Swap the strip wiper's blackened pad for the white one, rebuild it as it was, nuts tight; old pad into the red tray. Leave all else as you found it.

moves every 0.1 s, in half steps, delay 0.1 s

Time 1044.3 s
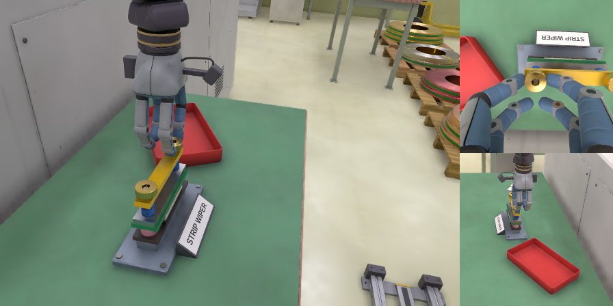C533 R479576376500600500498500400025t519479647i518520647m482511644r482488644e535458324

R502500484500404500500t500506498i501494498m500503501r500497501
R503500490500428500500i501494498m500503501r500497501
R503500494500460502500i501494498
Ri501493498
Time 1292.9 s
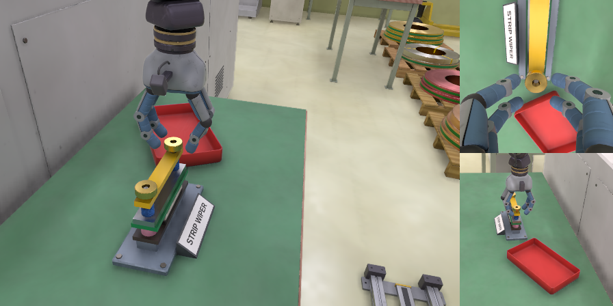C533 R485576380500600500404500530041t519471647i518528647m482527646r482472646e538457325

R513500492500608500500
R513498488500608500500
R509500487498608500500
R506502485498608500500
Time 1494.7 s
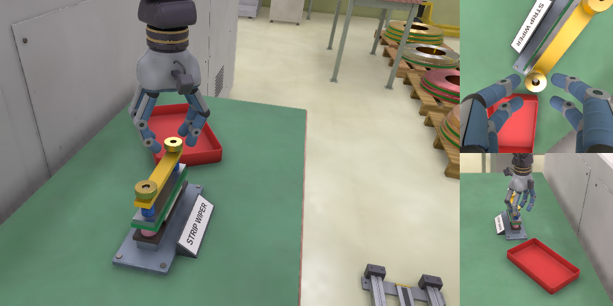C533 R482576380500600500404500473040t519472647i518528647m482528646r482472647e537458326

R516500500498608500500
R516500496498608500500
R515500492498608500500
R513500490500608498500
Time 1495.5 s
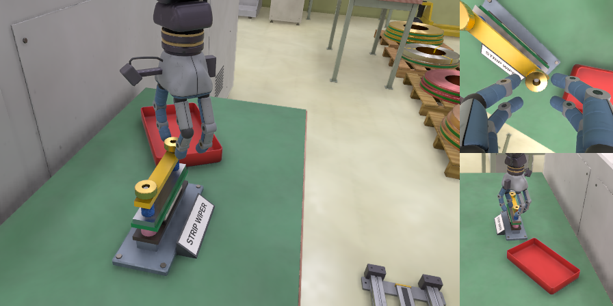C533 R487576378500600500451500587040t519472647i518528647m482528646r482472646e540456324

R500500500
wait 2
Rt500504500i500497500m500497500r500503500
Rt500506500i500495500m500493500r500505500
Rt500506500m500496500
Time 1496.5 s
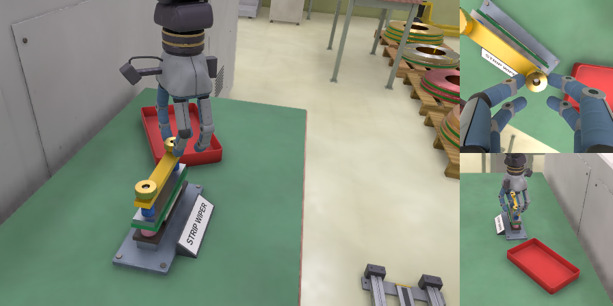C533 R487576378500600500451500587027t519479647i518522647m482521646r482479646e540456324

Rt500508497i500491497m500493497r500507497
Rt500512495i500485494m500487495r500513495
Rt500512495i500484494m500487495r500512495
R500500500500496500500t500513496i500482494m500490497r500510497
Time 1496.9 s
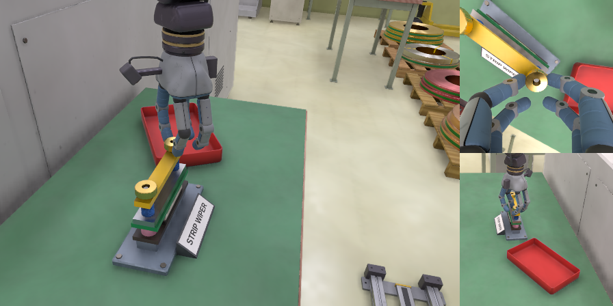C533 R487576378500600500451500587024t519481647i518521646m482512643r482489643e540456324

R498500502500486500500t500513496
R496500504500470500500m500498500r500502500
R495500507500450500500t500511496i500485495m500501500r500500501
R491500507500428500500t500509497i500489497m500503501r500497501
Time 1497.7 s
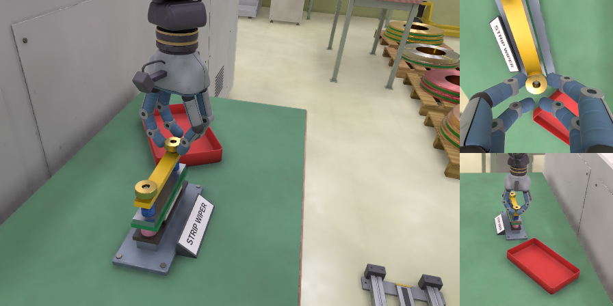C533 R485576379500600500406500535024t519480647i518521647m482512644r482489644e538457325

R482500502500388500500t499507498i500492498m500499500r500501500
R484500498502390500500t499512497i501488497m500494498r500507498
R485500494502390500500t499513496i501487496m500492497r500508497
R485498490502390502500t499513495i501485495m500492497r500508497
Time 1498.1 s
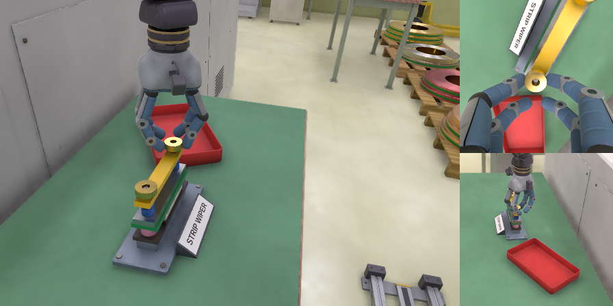C533 R481576379500600500413500451024t519480647i518520646m482512644r482489644e536458325

R484500488500388500500t499512496i501486495m500497499r500503499
R490500485500388500500t499508497i501491497m500504502r500496502
R490500485500390502500t499507497i501493498m500506502r500494502
R496500482500390502500t499506498i501495499m500507503r500493503
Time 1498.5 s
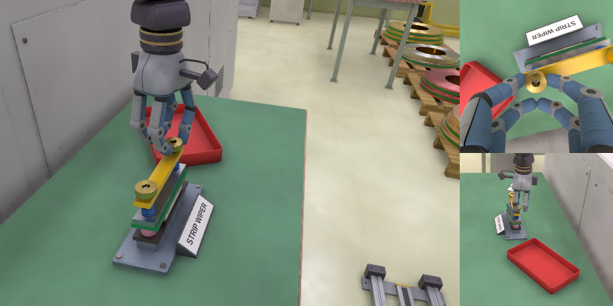C533 R479576377500600500472500404024t519480647i518520646m482509643r482491643e535458324

R502500482502390500500t499506498i501496499m500506502r500494502
R504500483502400500500t499510497i501491497m500499500r500501500
R505500487500418500500t500512496i501487496m500494497r500506497
R503500492500446500500t499513495i501486495m500492496r500508496
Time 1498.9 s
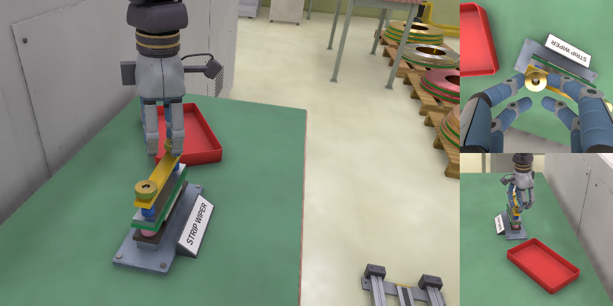C533 R479576374500600501536500407025t519479647i518521647m482515645r482486645e536457323

R501500494500474500500t500512496i501486496m500494498r500506498
Ri501487496m500499500r500502500
Rt499511497i501488496r500499501
Rt499510497i501490497m500503501r500497501
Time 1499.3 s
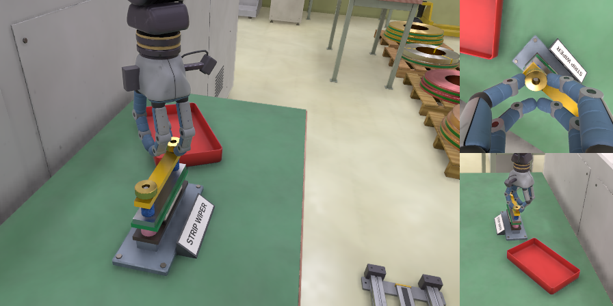C533 R480576373500600500558500419024t519480647i518520646m482508643r482492643e536457322

R500500500500504500500t499505498i501495498m500501500r500499500
R500500500500510500500t500500499i500499500m500499500r500501500
R498500502500522500500i500501500m500499500r500501500
R498500504500536500500t501500500m500500499
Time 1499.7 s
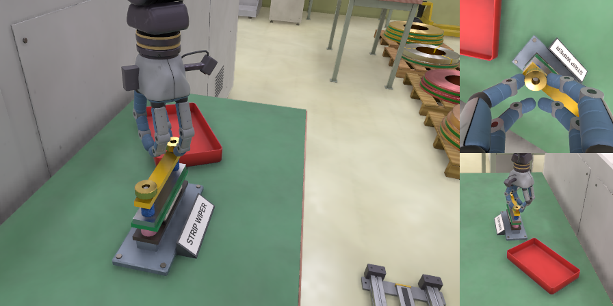C533 R479576373500600500552500415027t519478647i518521647m482508643r482492643e536457322

R497500508498560500500t501500500i500501500m500501500r500499500
R497500512498588500500t500499500i500501500m500502500r500498500
R498500516498608500500t500496499i500505500m500506501r500494500
R502500518500614500500t499492499i500508500m500514503r500485502
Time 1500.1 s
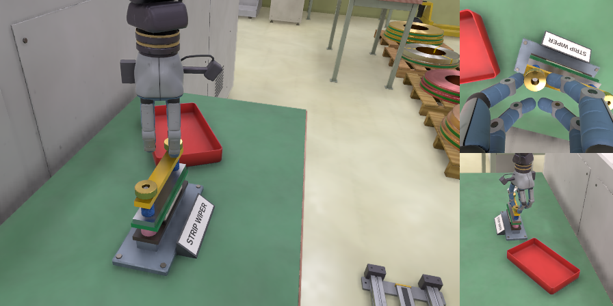C533 R479576376500600500499500400030t519476647i518523647m482510643r482490643e535458324

R504500518500616500500i500506500m500515503r500484503
R508500517498616500500t499498500i500503500m500513503r500487503
R512500515498616500500r500492502
R516500512498616498500m500504501
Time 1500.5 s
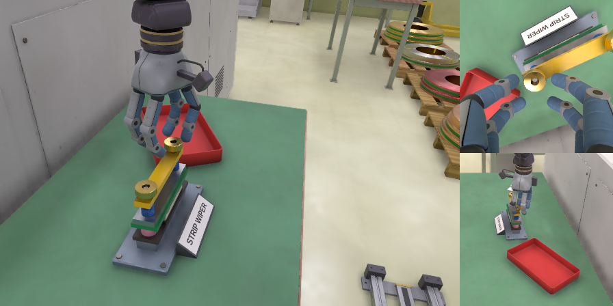C533 R480576379499600500427500432041t518471646i518528647m482525646r482474646e536458325

R515500506500616498500
R517500504500616500500m500502500
R516500502500616500500
R518500500498616500500r500499500
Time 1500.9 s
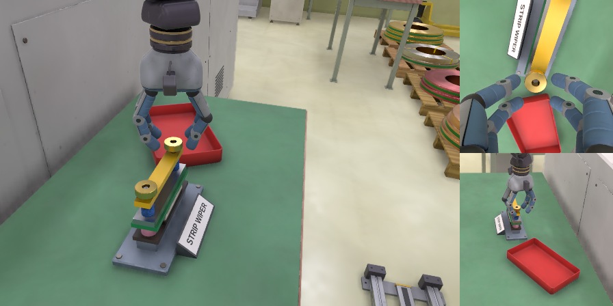C533 R483576380500600500400500496041t518472646i518528647m482527646r482473646e537458326

R515500494498616500500
R515500490500616500500
R513502488500616500500
R511500487498614500500
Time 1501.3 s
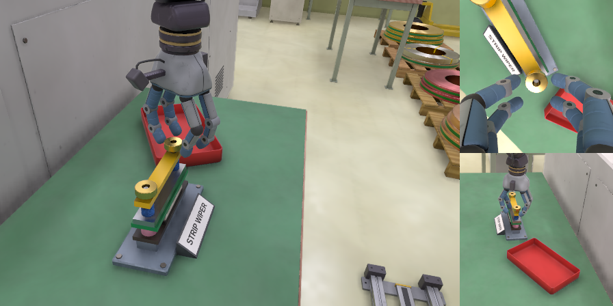C533 R487576379500600501436499577041t518472646i518528647m482528646r482472646e539456324

R508500485498616500500
R504500483498616498500
R500500482500616500500
R496500482500616500500
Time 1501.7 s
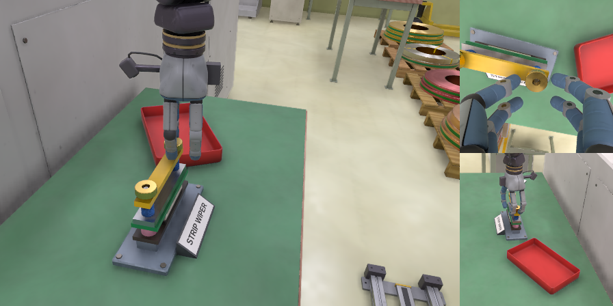C533 R488576375500600500511500599041t518472646i518528647m482528646r482472646e540455322

R494500483498616500500
R490500485498616500500
R488500487498616500500
R485500490500616500500
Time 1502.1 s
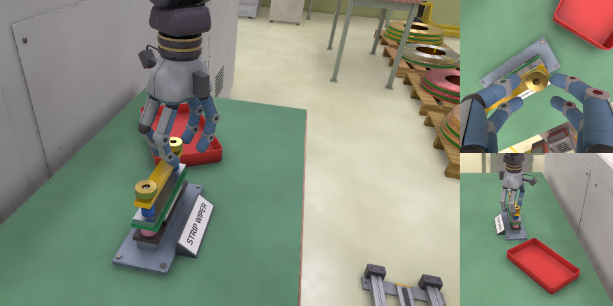C533 R486576372500600500580500560041t518472646i518528647m482528646r482472646e540455321

R483502494498616500500
R482500498498616500500
R482500502498616498500
R484500502500616498500
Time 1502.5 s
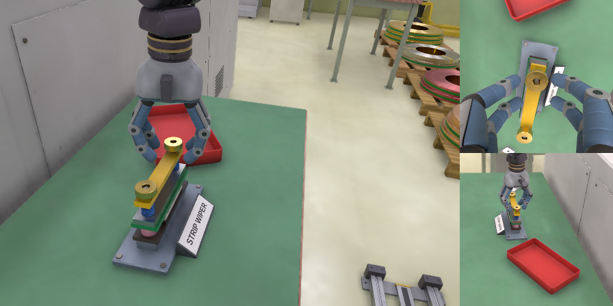C533 R483576372499600500600501493041t518472646i518528647m482528646r482472646e538455321

R488500503500592500500
R492500503500548500500
hold
hold
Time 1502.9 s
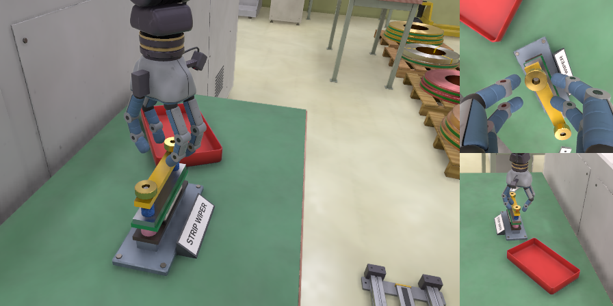C533 R481576372500600500583500445041t518472646i518528647m482528646r482472646e537456322

R502500500500500500500
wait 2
Rt500503500i500496500m500497500r500503500
Rt500507500i500495500m500494500r500507500
Rt500510500i500495500m500490500r500510500
Rt500505500i500495500m500496500r500505500
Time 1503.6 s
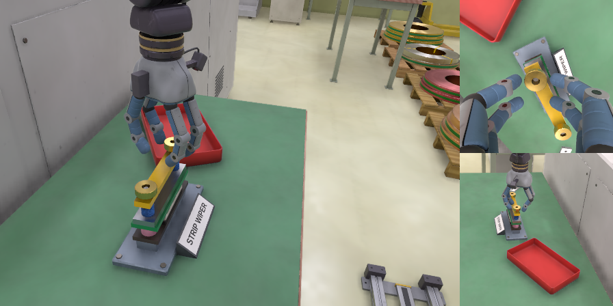C533 R481576372500600500583500445033t518476646i518525647m482525646r482476646e537456322

Ri500495500m500496500r500505500
Ri500498500m500500501r500501500
Rt500505498i500495498m500494498r500506498
Rt500510497i500489496m500488496r500511496
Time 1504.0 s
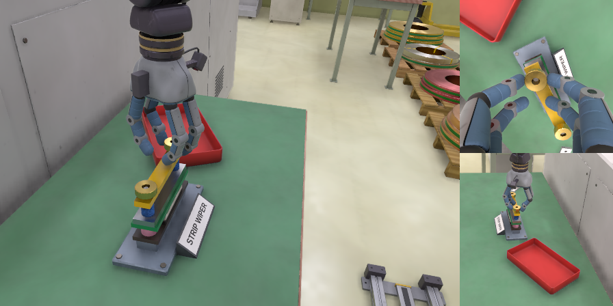C533 R481576372500600500583500445027t518479647i518521647m482520647r482482646e537456322

Rt500513496i500484494m500484494r500515494
hold
R500500500500494500500t500513496i500484495
R502500498500486500500r500503499
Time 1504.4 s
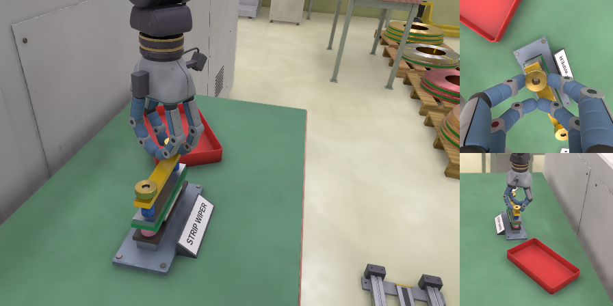C533 R481577372500600500584500446024t518480646i518520646m482507642r482494641e537456322

R506500497500470500500t500512496i500485495
R508498497500450500500t500510496i500486495m500499500r500501500
R512500497500426500500t500510497i500488496m500501501r500500501
R516500498500402500500t500509497i500489496m500502501r500499501
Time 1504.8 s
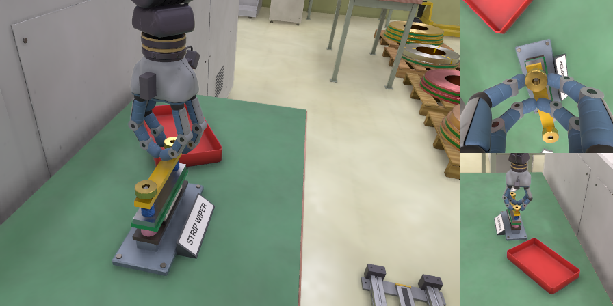C533 R482576372500600500595500469024t519480646i518520646m482507642r482493642e537456321

R518500500502388500500t499508497i500490497r500498501
R518500502502382500500t499508497m500502501r500498501
R517498506500382502500t499507498i500492498m500502501r500497501
R513498511500382500500r500498501
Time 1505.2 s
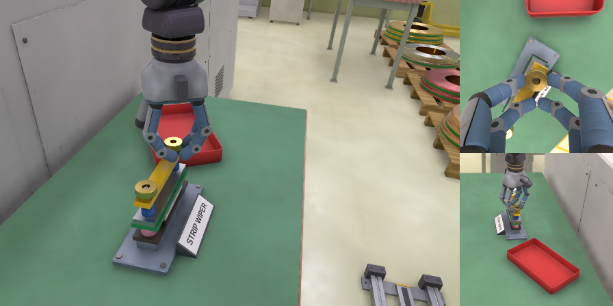C533 R486576372500600500585500553025t519480647i518521646m482509643r482491643e540455321

R512500515500382500500t500508498i500490497r500499500
R508500515502380500500
R506500517500380500500t500507498i500491497m500501500
R502500518502380500500t500506498i501492498m500502501r500498501
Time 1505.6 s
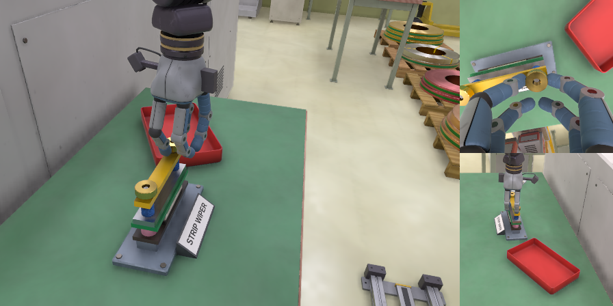C533 R488576375500600500518500598025t519481647i518522647m482510644r482490643e540455322

R498500518500382500500t499505498i501493498m500503501r500497501
R498500516500382500500t499505498m500503501
R492500515500382500500t499504499i501495499m500503501r500497501
R490500515502380502500t499505498i501493498m500501500r500499500
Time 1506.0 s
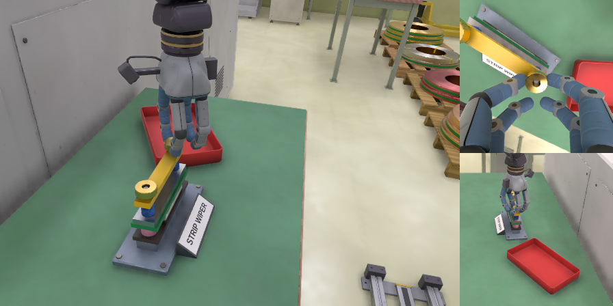C533 R487576378500600500449500586025t519480647i518521646m482513645r482488644e539456324

R487500512502380502500t499507498i501491497m500498499r500502499
R485500508502382500500i501490497m500497499r500503499
R483498506502382500500t500510497i501488496m500494498r500506498
R480500500500382500500i501487496
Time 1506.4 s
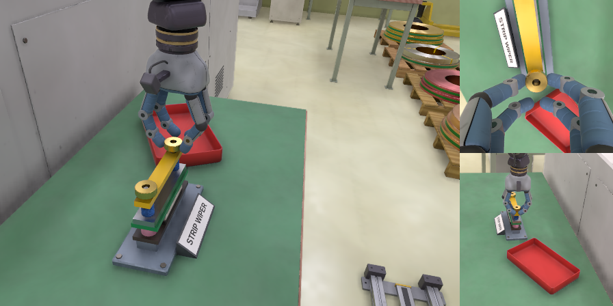C533 R484576380500600500401500510024t519480647i518520646m482511644r482490643e537458325

R482498498500382500500i501488496
R481500496502382500500t499509497i501491497m500501500r500500501
R483500492502380502500t499507497i501493498m500503501r500497501
R485500490500380502500t499506498i502495499m500505502r500495502
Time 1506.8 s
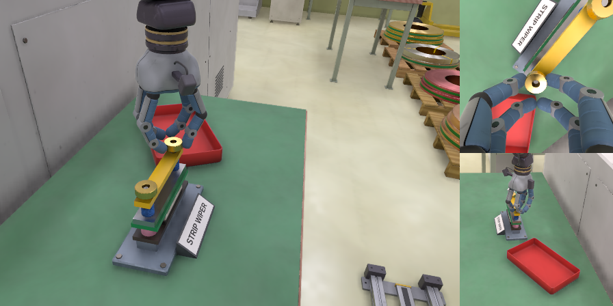C533 R481576379500600500425500434024t519480647i518520646m482509643r482492643e536458325

R488500485500382500500t499505498i502497499m500506502r500494502
R492498483502382502500t499506498i502495499m500503501r500497501
R496500480502382502500t499508497i502492497m500499499r500501499
R500500480500382500500t499510497i502489497m500494498r500505498
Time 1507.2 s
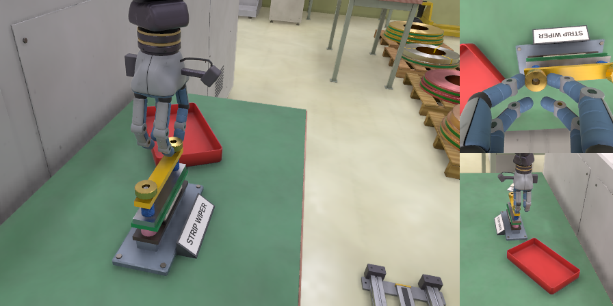C533 R479576376500600500498500400025t519479647i518520646m482513645r482488645e536458324

R500500484500394500500t499512496i502487496m500492497r500508497
R505500487500414500500t499513495i502486495m500492497r500508497
R505500491500444500500i502486495m500496498r500505498
R501500494500474500500t500511496i502488496m500499500r500501500
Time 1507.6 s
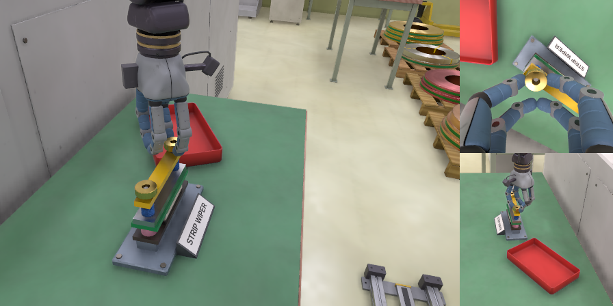C533 R479576374500600500553500415024t518480646i518520646m482507642r482494642e536457323

Rt500509497i502490497m500501501r500499501
Ri502491497m500502501r500498501
Rt499508498i502492498m500502501r500498501
R500500500500504500500t500504499i501496499m500501500r500499500
R500500500500510500500t500501500i500499500m500499500r500501500
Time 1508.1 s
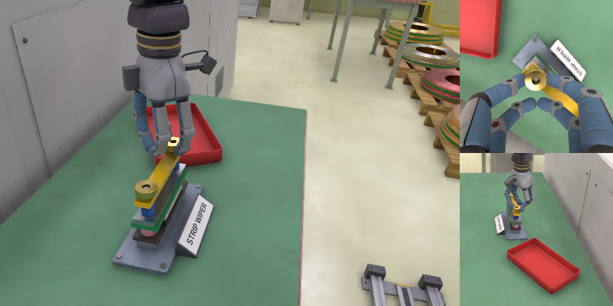C533 R480576373500600500558500418025t519479647i518520646m482509643r482492643e536457322

R498500502500520500500t500500499i500501500m500499500r500501500
R498500504500534500500t500500499m500500499r500500499
R497500508500558500500t500500499i500501500m500501500r500499500
R497500512500584500500t500499500i500501500m500502500r500498500
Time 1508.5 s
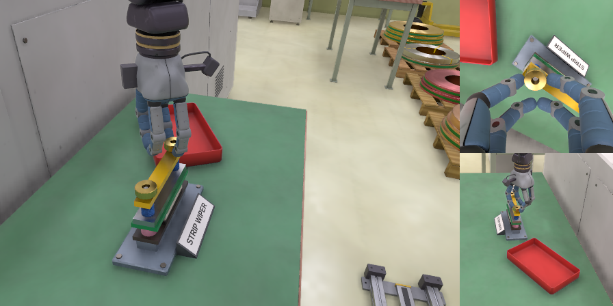C533 R479576374500600500536500407028t519477647i518522646m482509643r482492643e536457323

R498500516498600500500t500496500i500505500m500506501r500494501
R500500516498604500500t500492500i500508500m500515502r500484502
R504500516498606498500m500516503r500484503
R508500515500606498500t500497500i500503500m500513502r500486502
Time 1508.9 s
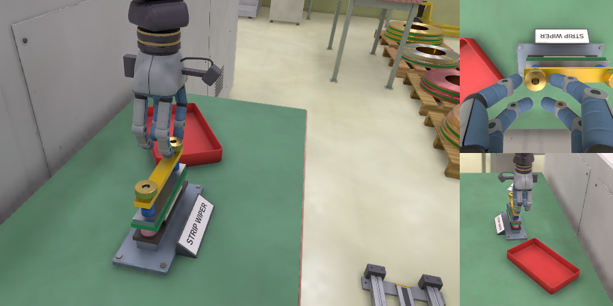C533 R479576377500600500466500406041t519470647i518528647m482520645r482480645e535458325

R510500515500606500500t500501500r500492502
R510500513500606500500m500504501
R513500509498606500500
R515502506498606500500r500499500
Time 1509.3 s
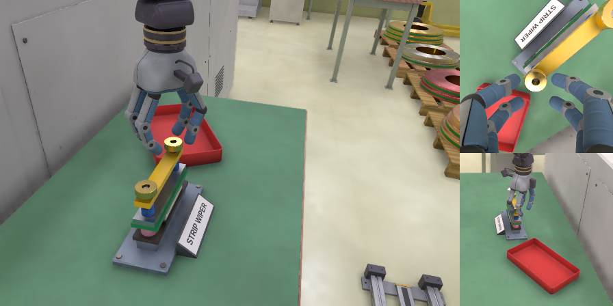C533 R481576380500600500411500454041t519471647i518528647m482527646r482473647e536458326

R517500504500606500500
R516502500500606500500
R516500498500606500500
R516500496498606500500
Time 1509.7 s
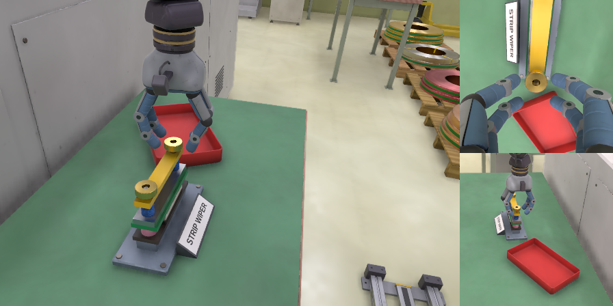C533 R484576380500600500403500526041t519471647i518528647m482528647r482472647e538457325

R513500492498606500500
R513500488498606500500
R509500487500606498500
R509500487500606498500
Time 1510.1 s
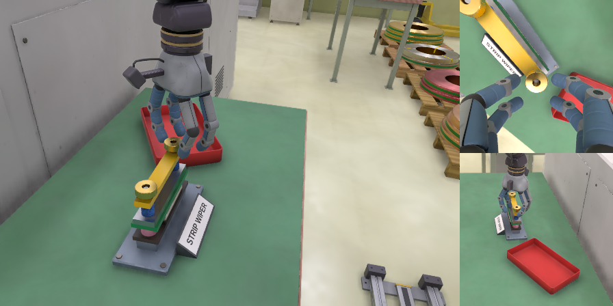C533 R487576378500600500446500584041t519471647i518528647m482528647r482472647e540456324

R505500487500584500500
R503500494498544500500
R500500498
R500500502500502500500
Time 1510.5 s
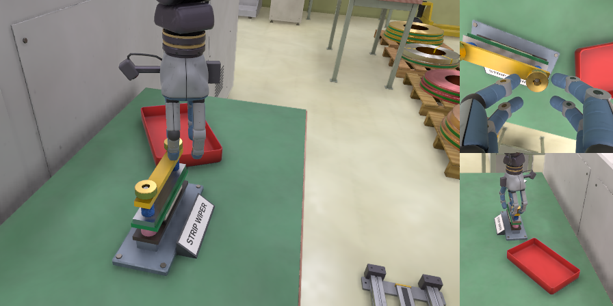C533 R488576376500600500482500598041t519471647i518528647m482528647r482472647e540455323

hold
R500500500
hold
Rt500504500i500497500m500496500r500503500
Rt500507500i500493500m500495500r500505500
Rt500505500i500490500m500495500
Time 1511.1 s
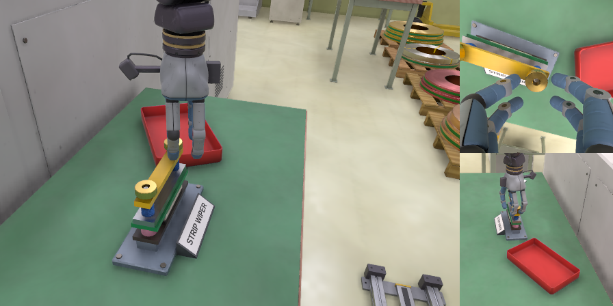C533 R488576377500600500482500598038t519473647i518527647m482526647r482473647e540455323

Rt500505500i500495500m500495500r500505500
Rt500505500i500495500m500495500r500505500
Ri500501500r500505500
Rt500503499i500494498m500496499r500504499
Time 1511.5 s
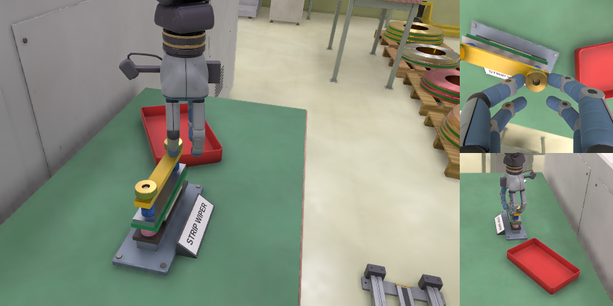C533 R488576377500600500482500598027t519479647i518522647m482521647r482478647e540455323

Rt500506497i500487495m500491496r500509496
Rt500510495i500480493m500486494r500514494
Ri500482494r500512495
R500500500500494500500t500511496i500481494m500491497
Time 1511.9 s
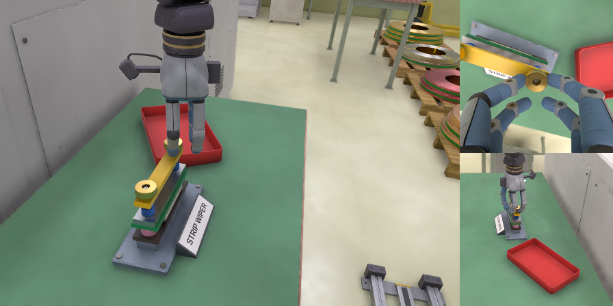C533 R488576377500600500482500598024t519480646i518520646m482510642r482490642e540455323

R500498502500484500500i500482494m500496499
R498498504500468500500r500502500
R497500506500450500500
R495500509500428500500
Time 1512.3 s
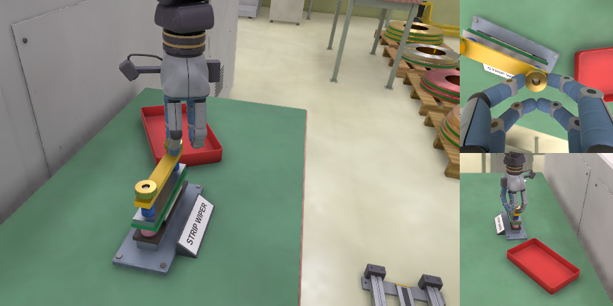C533 R487576377500600500467500595024t519480646i518520646m482506642r482493642e540456324

R493498511500408500500
R491498511500394500500
R487500510500390500500
R485500508502390502500
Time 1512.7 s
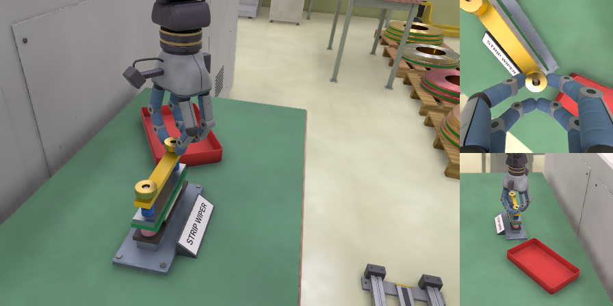C533 R486576379500600500417500556023t520481646i518520647m482506642r482493642e538457325

R487500508502392502500
R487498506502390500500t498510497i501484495m500499500r500501500
R484500502502390500500i501485495
R484500500502390500500t498510497i501485495
